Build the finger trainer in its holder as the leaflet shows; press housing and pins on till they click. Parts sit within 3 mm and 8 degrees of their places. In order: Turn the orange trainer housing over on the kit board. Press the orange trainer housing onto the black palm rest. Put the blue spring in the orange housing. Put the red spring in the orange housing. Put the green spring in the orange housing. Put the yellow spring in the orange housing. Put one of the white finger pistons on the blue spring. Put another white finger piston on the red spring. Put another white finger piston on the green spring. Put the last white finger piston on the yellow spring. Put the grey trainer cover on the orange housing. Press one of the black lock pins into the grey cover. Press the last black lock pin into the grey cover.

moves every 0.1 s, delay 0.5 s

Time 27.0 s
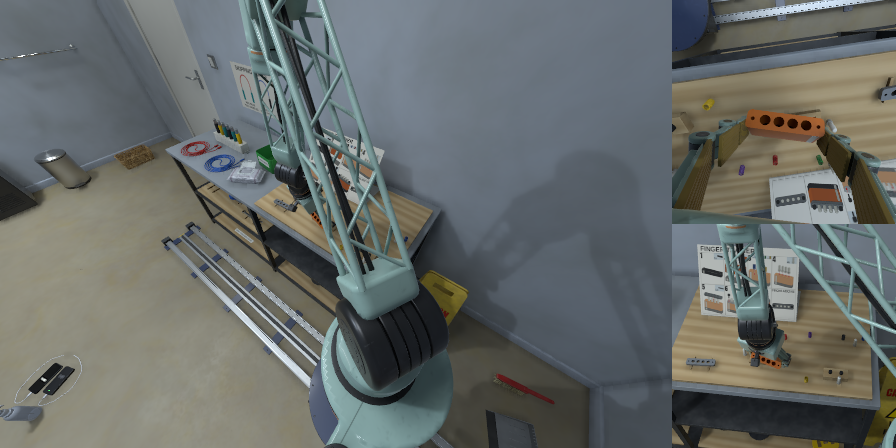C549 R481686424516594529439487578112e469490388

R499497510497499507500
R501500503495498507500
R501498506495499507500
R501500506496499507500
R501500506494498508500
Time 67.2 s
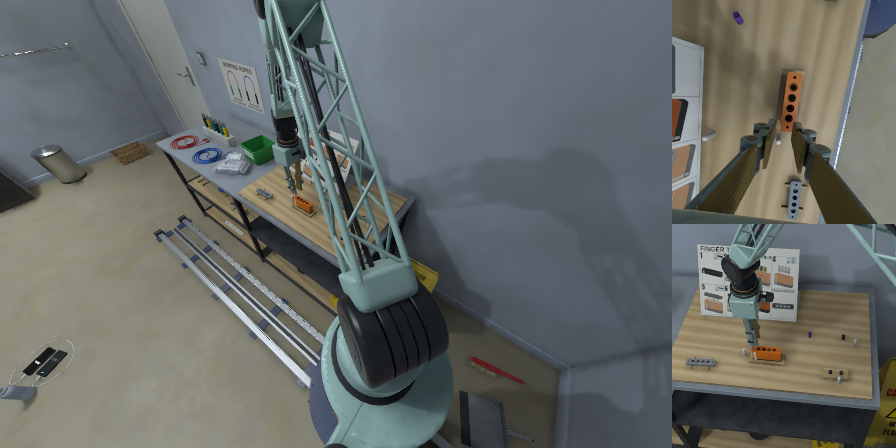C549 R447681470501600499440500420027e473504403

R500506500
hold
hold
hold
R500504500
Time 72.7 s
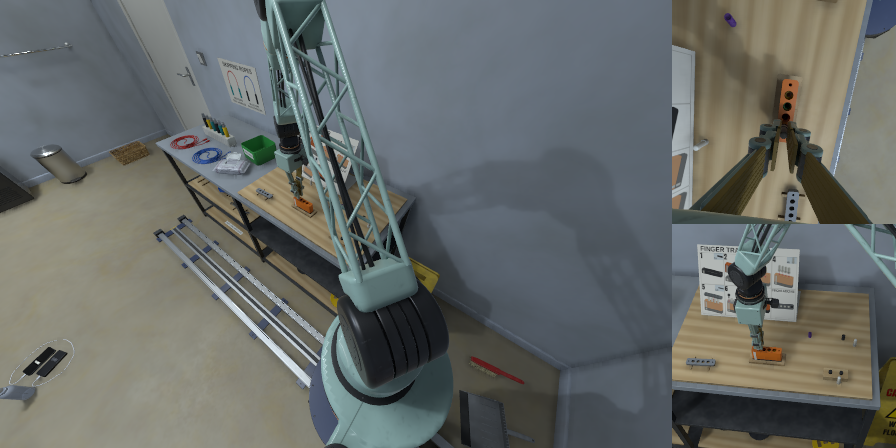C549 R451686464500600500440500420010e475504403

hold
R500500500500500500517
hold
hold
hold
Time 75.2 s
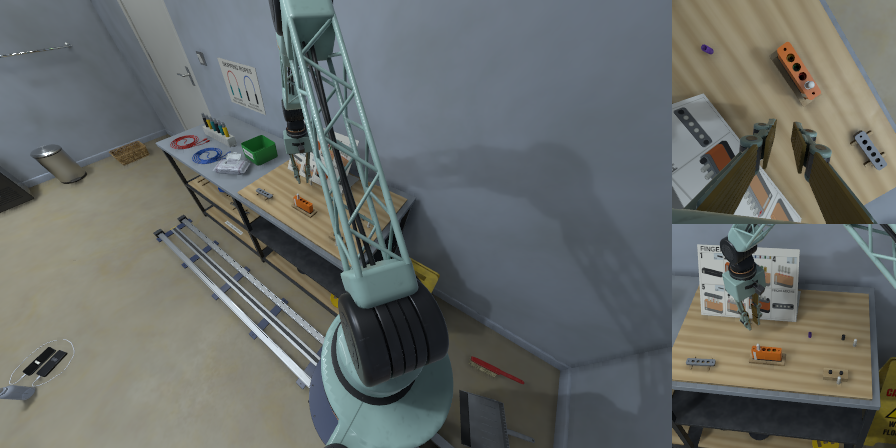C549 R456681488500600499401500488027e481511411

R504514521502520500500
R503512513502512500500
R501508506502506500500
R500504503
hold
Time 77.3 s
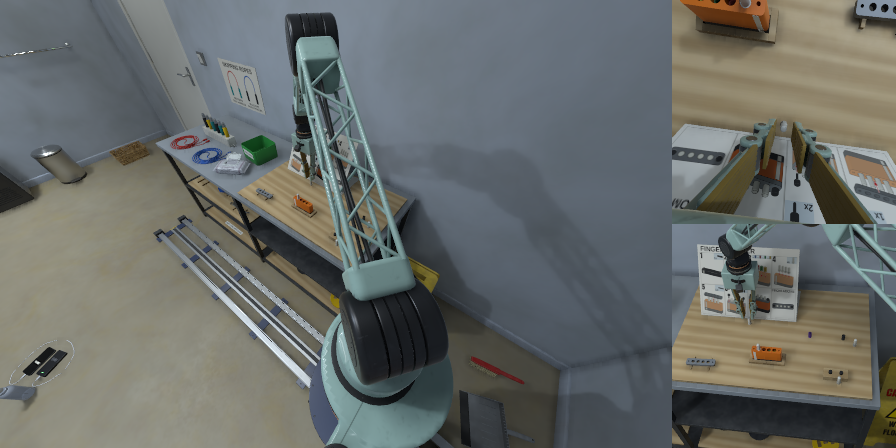C549 R461695511500600500420500560027e484533424

hold
R500500500500500500472
hold
R500501500
hold
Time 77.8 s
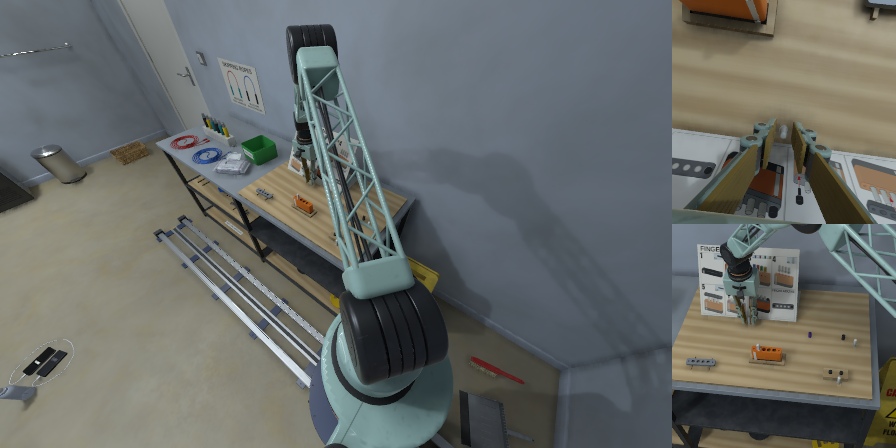C549 R461702511500600500420500560027e483538426

hold
hold
hold
hold
R500496499
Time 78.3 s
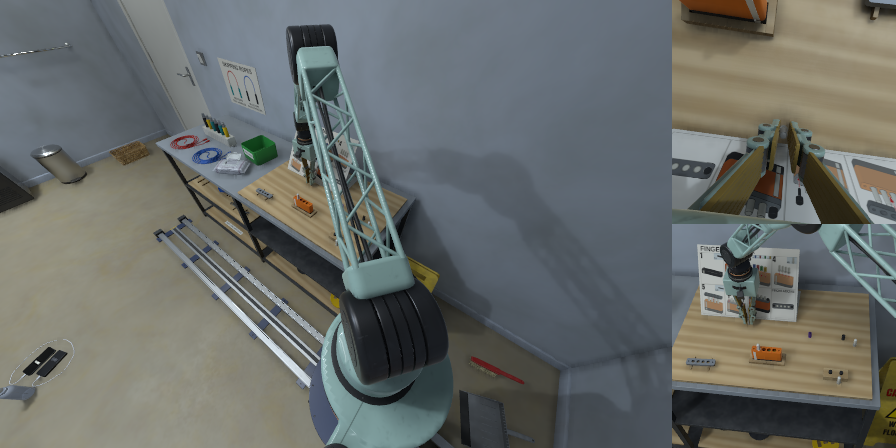C549 R461702511500600500420500560011e483538426

R500491498500499500500
R499484493500494500500
R498480487500488500500
R497478479500481500500
R496478472499475500500
R496480467499471499500
R496481465498469499500
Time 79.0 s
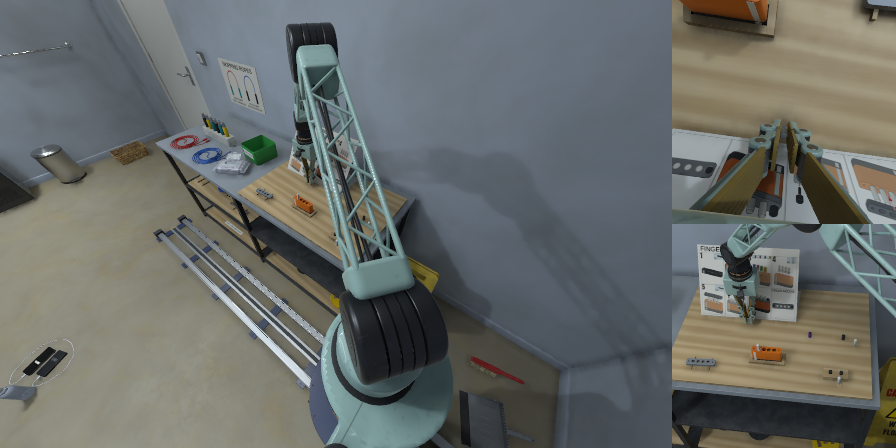C549 R461701510500600500420500560010e483537426

R496483465498468499500
R496483465498468499500
R495482464498468499500
R495482464498468500500
R496482465498468500500
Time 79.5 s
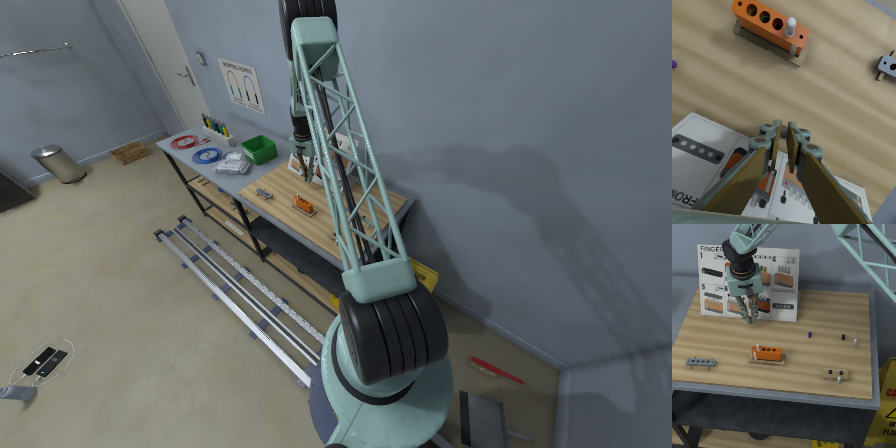C549 R460690499499600502404499528010e482522418

R496484465498468499500
R496485466498469499500
R495488468498471499500
R497497474498476500500
R498508481498483500500
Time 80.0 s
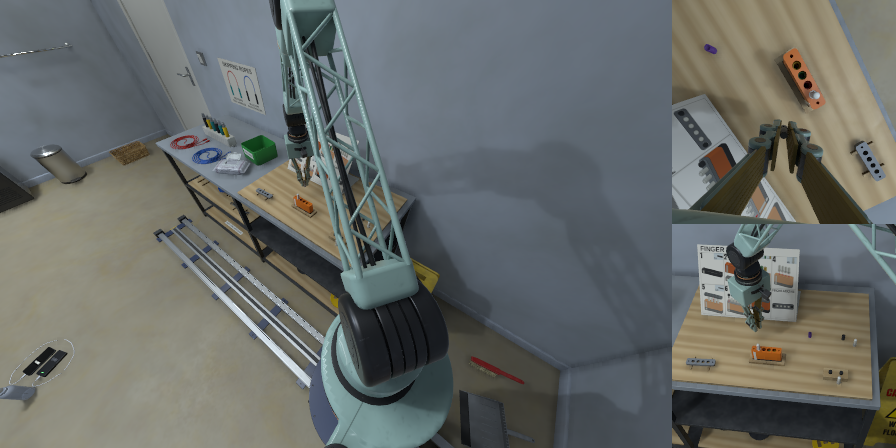C549 R457681481500600502404500471010e481506407

R499519489498490500500
R499522495498495500500
R499519498
R500512500
R500506500
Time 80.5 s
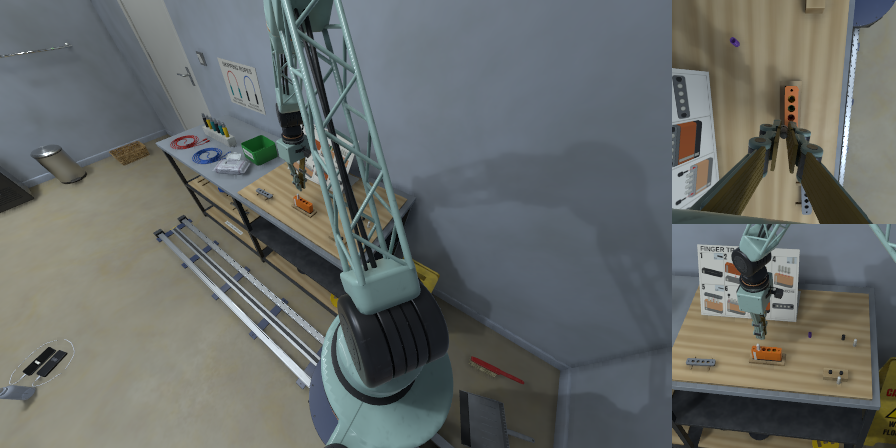C549 R455675464500600502432501427010e479495397

hold
hold
hold
hold
R500502500
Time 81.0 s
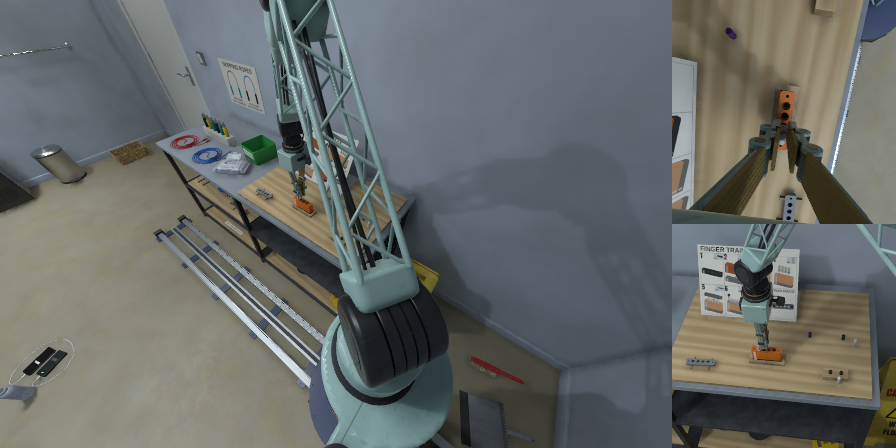C549 R455684461500600499440499420010e477500401

R500504500
R500506500
R500507500
R500507500
R500507500
R500505499
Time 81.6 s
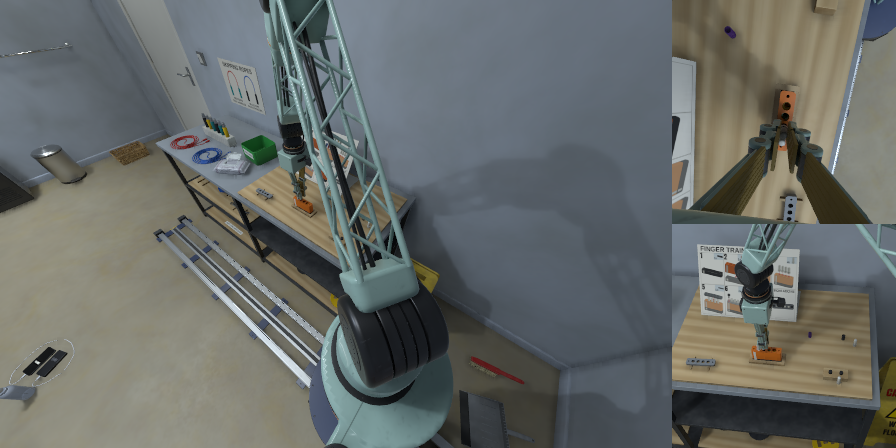C549 R455685461500600500440500420010e477500401

hold
hold
hold
R500500500500500500517
hold
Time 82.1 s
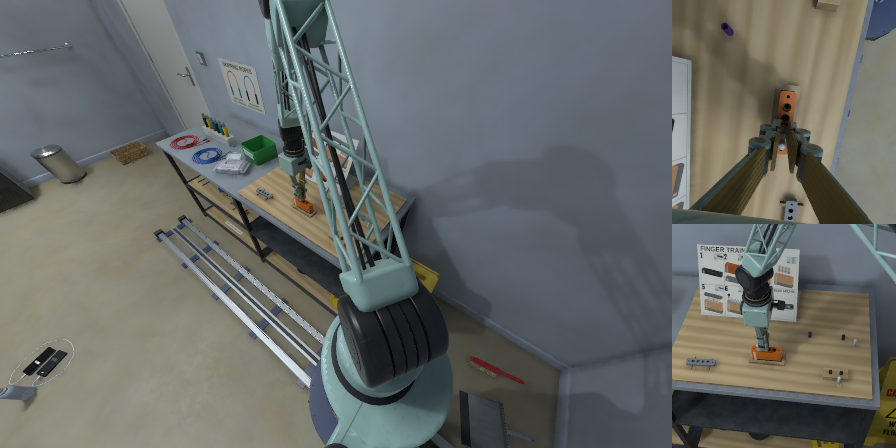C549 R455688461500600500440500420010e477503403

hold
hold
hold
hold
R500498500
R500493500
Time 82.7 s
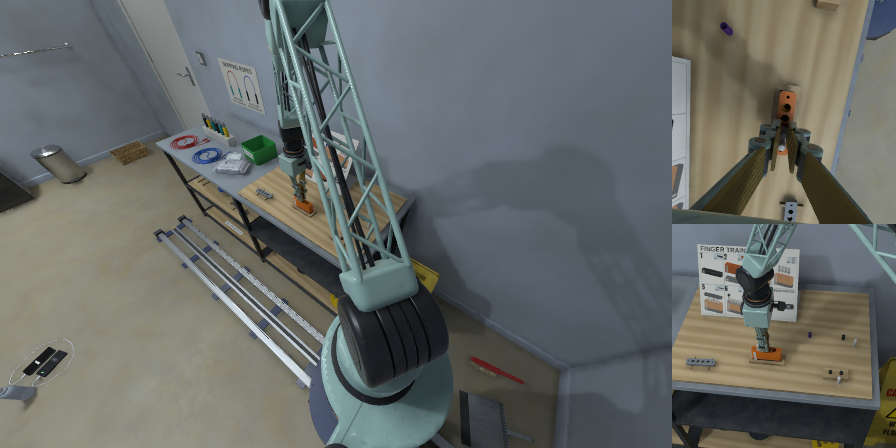C549 R455688461500600500440500420014e476503403

R500484500
R500474500
R503469496500503500500
R507471490500507500500
R513480482499514500500
R520492472499521499500
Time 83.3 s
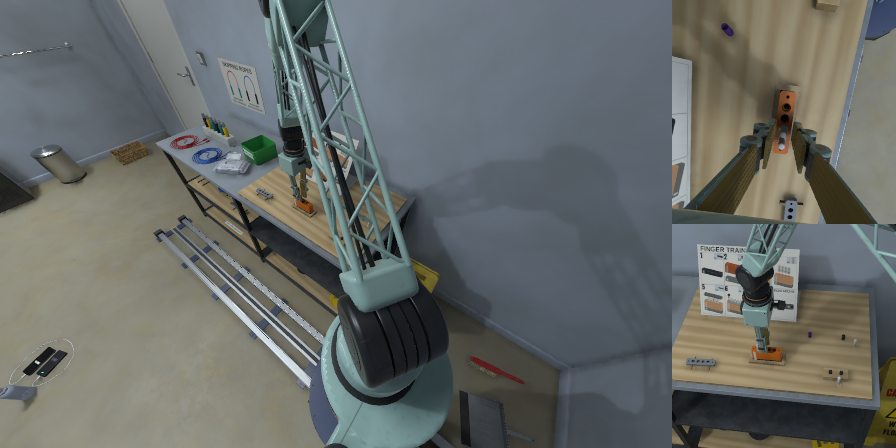C549 R455687461500600500440500420027e477502402

R526504465499526499500
R529511460499530500500
R531513458499531500500
R531514457499532500500
R531513457499532499500
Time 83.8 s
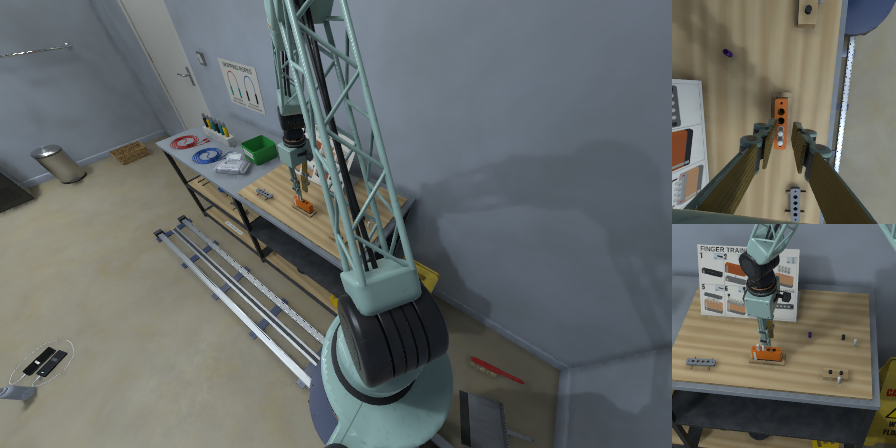C549 R459674456499600501429500430028e480492395

R531513457498532499500
R530514457498531499500
R530514457498531499500
R530514457498531500500
R529514458498530500500
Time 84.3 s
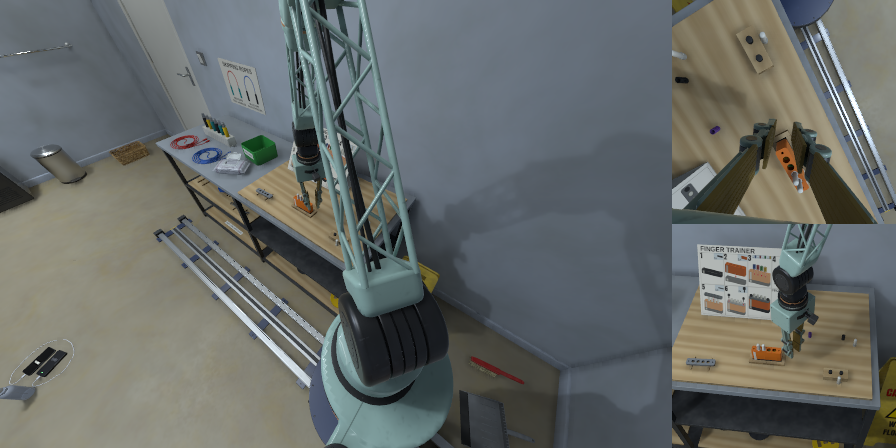C549 R474680435499600502403499477028e487486391

R527515463498528499500
R522515469499523499500
R515513477499516500500
R510512485499509500500
R504507493
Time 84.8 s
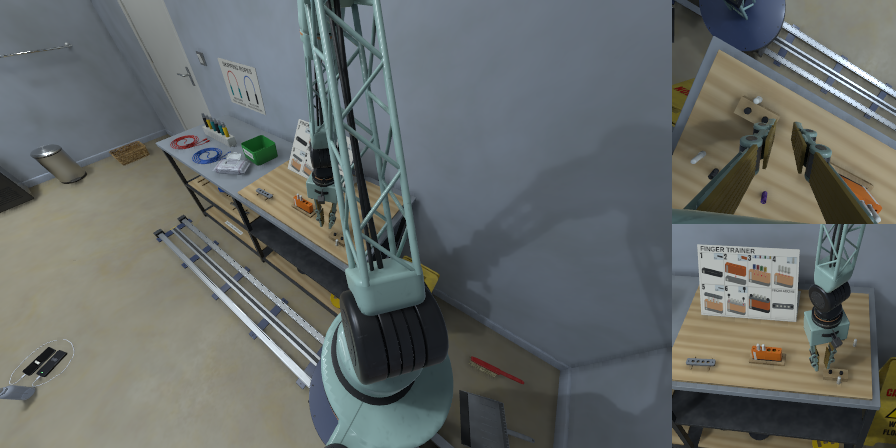C549 R490687413499600501406499533028e494485393

hold
hold
R500500501499500500500
hold
hold
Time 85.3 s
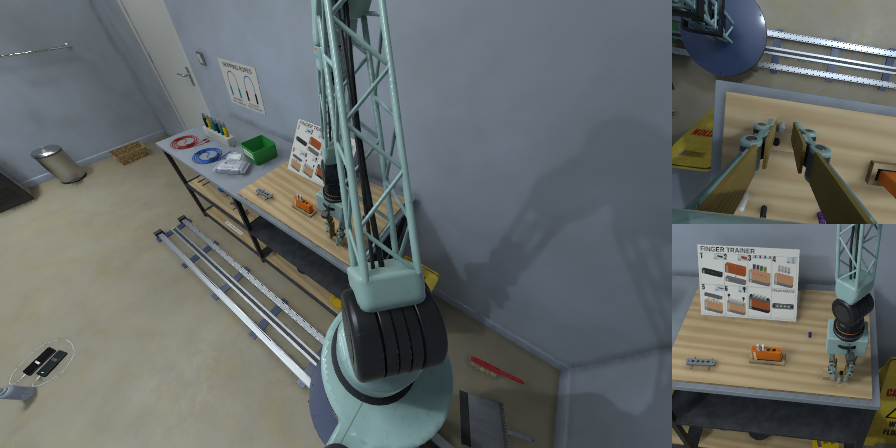C549 R498693401500600501420499560028e499490398

hold
R500504499
R500510500
R500517500
R500520500
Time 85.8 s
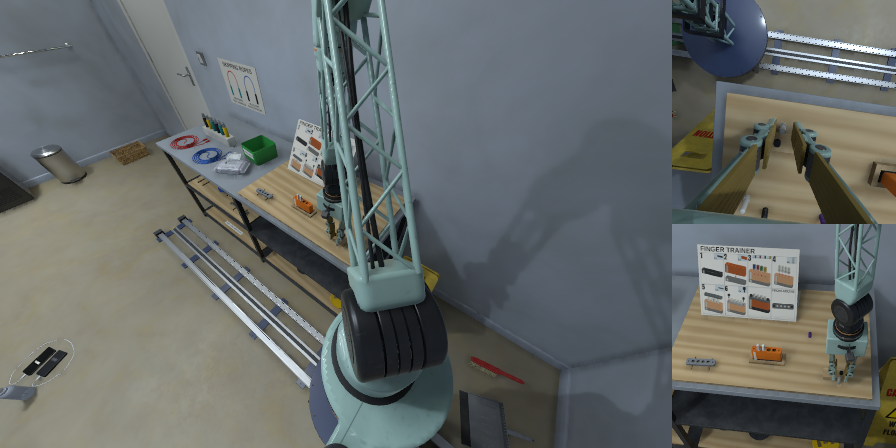C549 R498693401500600500420500560028e499490399

R500517500
R500512500
hold
hold
hold
R500500500500500500472
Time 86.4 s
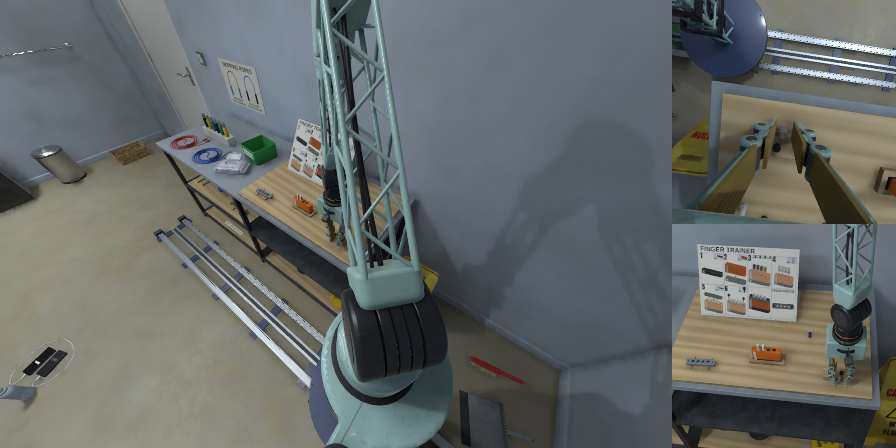C549 R498699401500600500420500560028e498496404

hold
R500501500
hold
hold
hold
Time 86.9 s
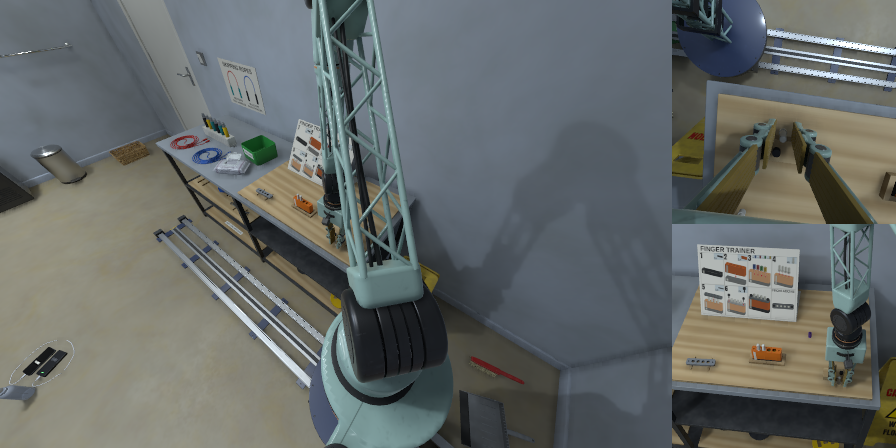C549 R498702401500600500420500560028e498499406

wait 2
R500496500
R500490500
R499481501500499500500
R498474504500497500500
R493471511500492500500
R488473519499485500500
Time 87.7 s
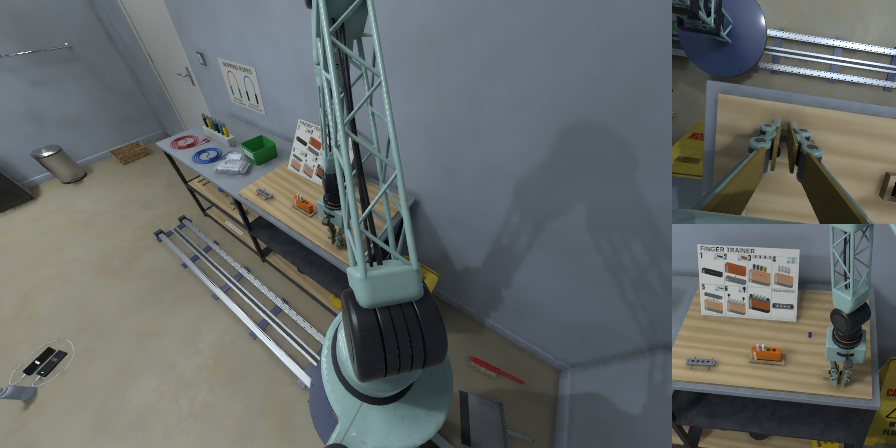C549 R498702401500600500420500560010e498500406

R481481528499478499500
R476488534499473500500
R473493539500470500500
R472493541501468501500
R471493541501468501500
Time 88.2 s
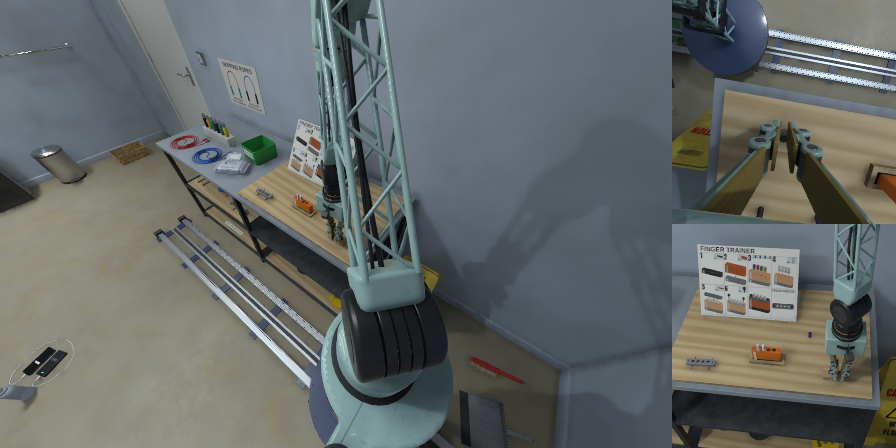C549 R497692403500600501417499556010e498490398

R473494540502469501500
R473494540502468502500
R473494540501468501500
R473494540501469501500
R473495539501469501500
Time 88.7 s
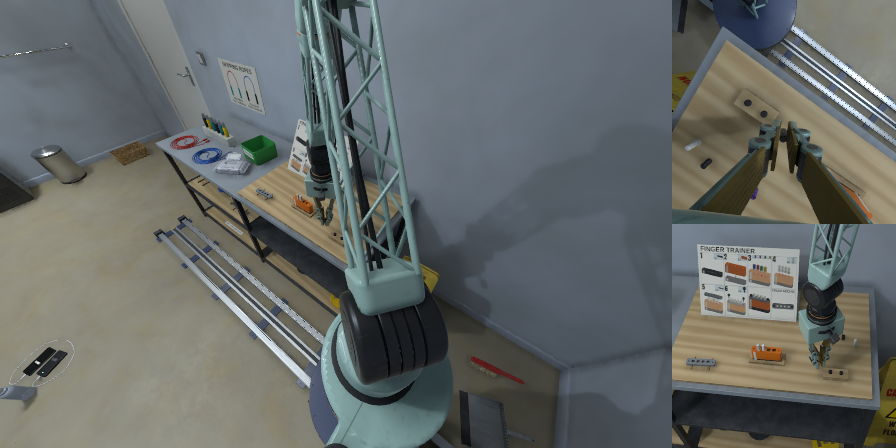C549 R486685420501600498401501511010e492486393

R475496538502470501500
R477499535502473502500
R481504528502479501500
R487507520502484501500
R493508511502491501500
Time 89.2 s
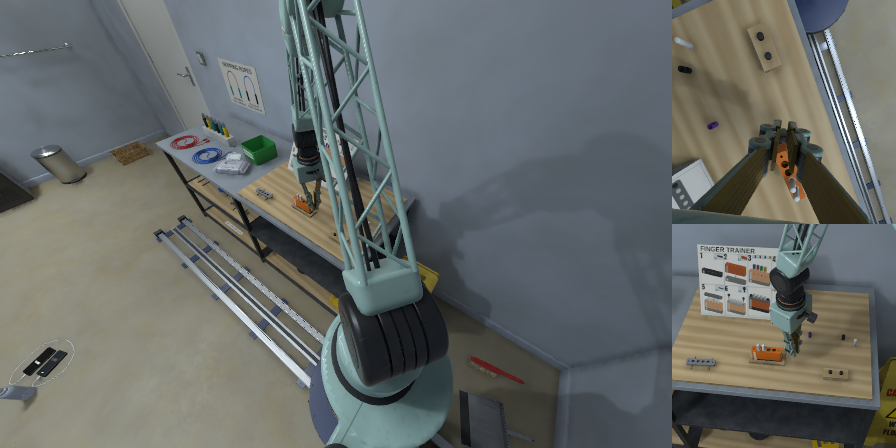C549 R472682440501600498410500456010e485490395

R497508504
R499505501501500501500
R500502500
hold
hold
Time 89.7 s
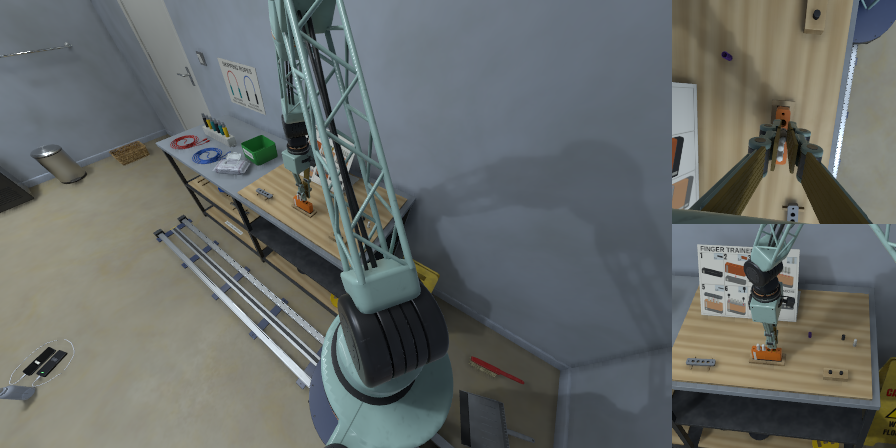C549 R461682456501600499437500422010e480497399

hold
R500501500
R500504500
R500506500
R500508500
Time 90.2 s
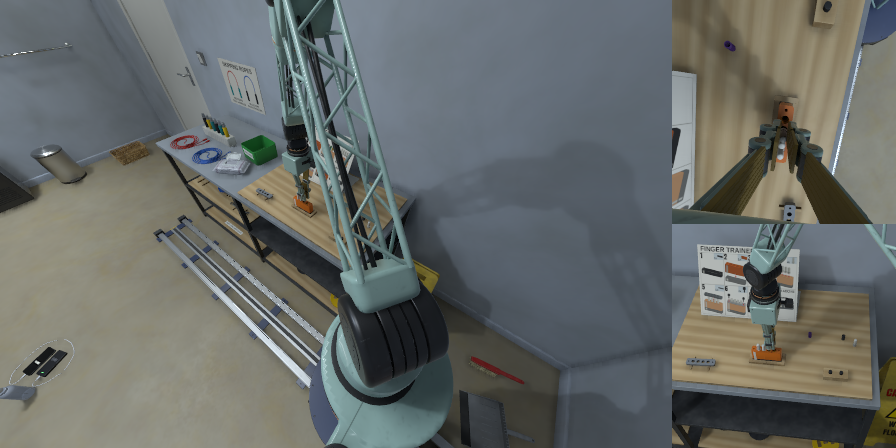C549 R460684457500600500439500420010e480498400

R500508500
R500507500
R500505500
hold
hold
hold
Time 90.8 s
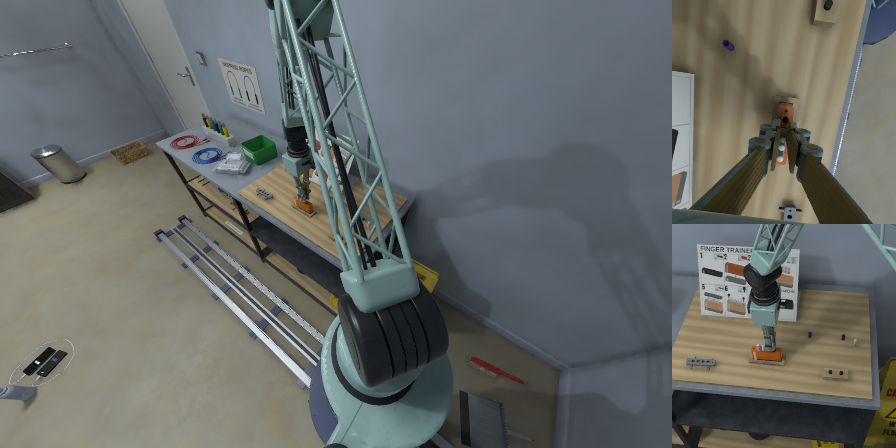C549 R460686457500600500439500420010e479500401

hold
R500500500500500500517
hold
hold
hold
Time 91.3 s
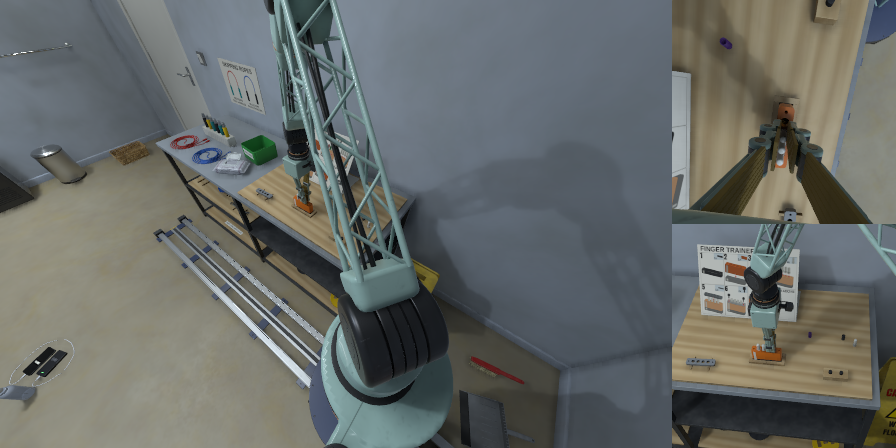C549 R460688457500600500439500420010e479501402

R500499500
R500497500
R500494500
R500487500
R501481499
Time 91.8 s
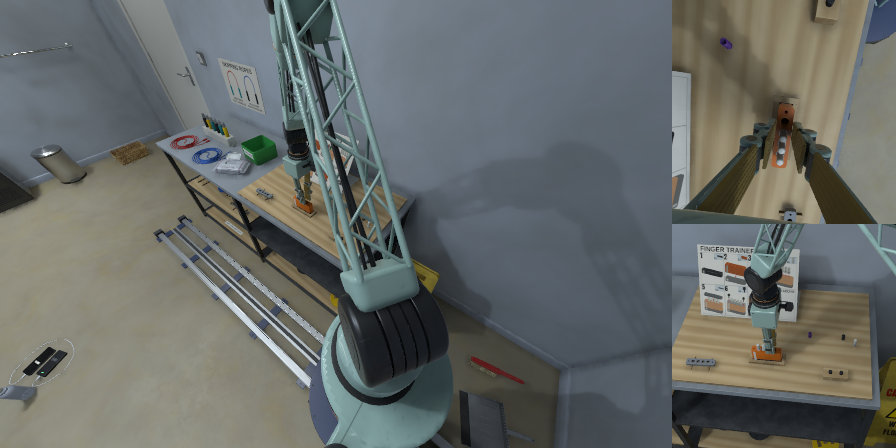C549 R460688457500600500439500420028e479501402

R504478498
R509479496
R520485493
R531493489
R544503485
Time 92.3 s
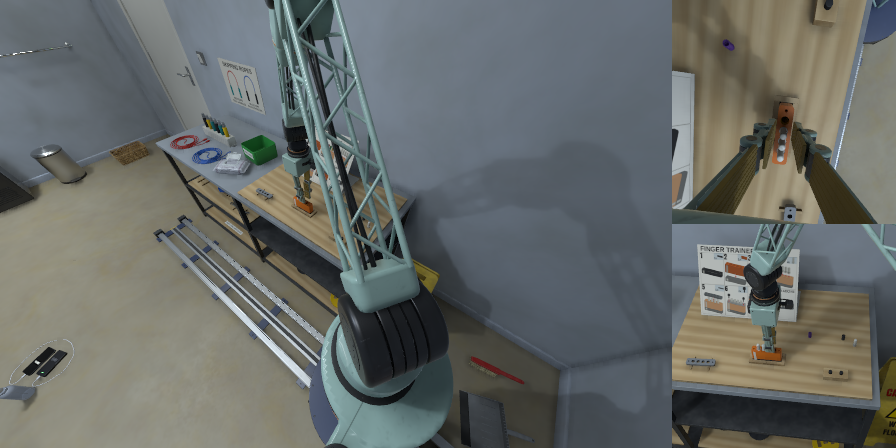C549 R460685457500600500439500420027e480499401

R553510481
R557513480
R558513480
R558513480
R558513479
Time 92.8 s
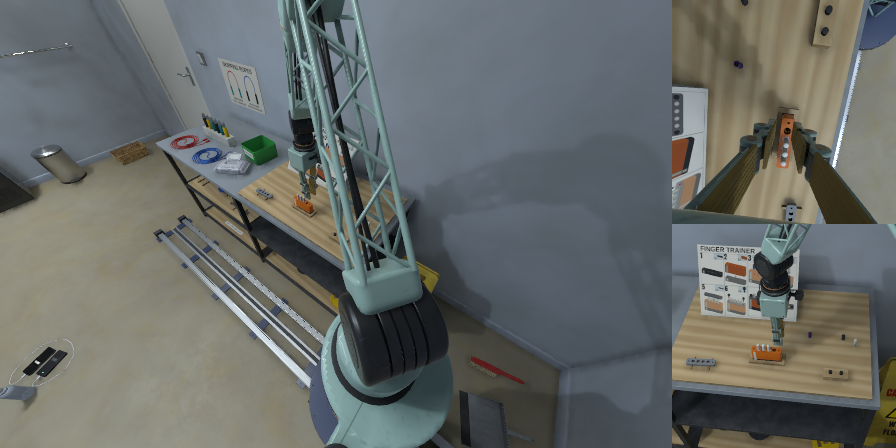C549 R470677454500600501439500420028e486491396

R557513479
R557513479
R558513480
R557513480
R550512482
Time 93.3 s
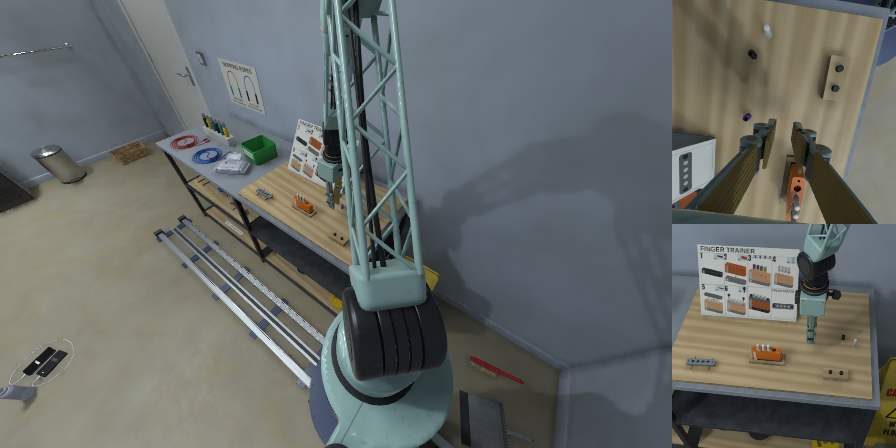C549 R499684444498600501439500420028e504490399

R541510485
R529507489
R518504493
R508502498
hold
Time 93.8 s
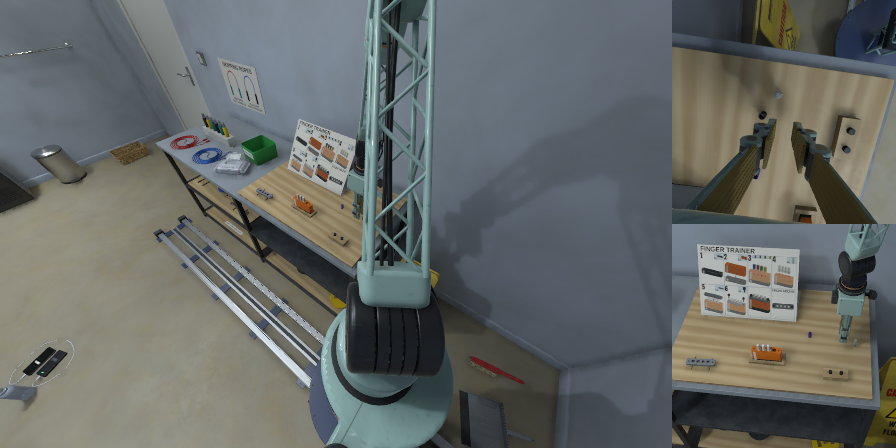C549 R528690433498600501439500420027e526492402

hold
hold
R500504500
R500509500
R500517500
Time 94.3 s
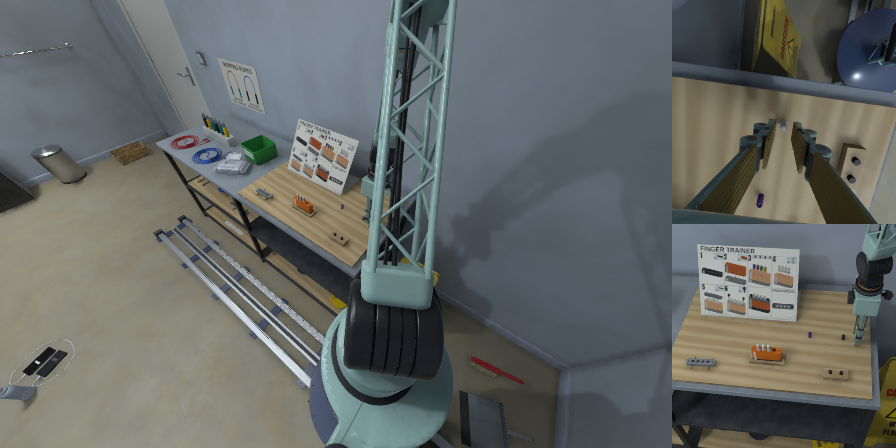C549 R540693429499600500439500421028e537494402

R500520500
R500518500
R500511500
R500505500
R500502500
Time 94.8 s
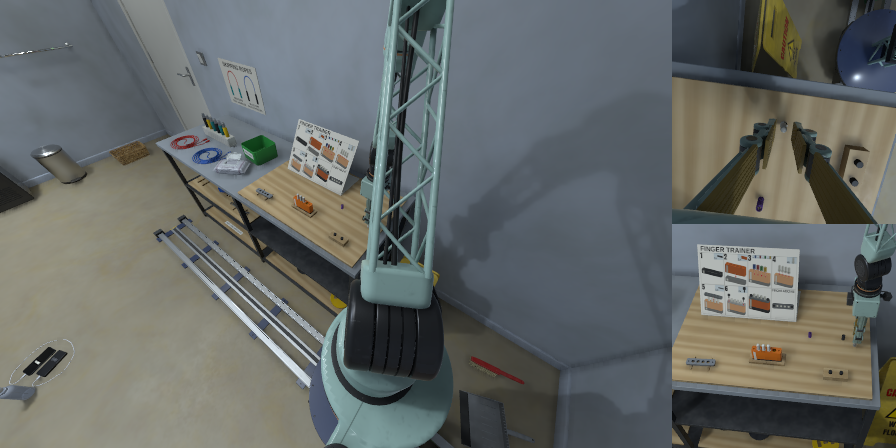C549 R540696429500600500439500420028e536495404

hold
R500500500500500500472
hold
R500500500
hold
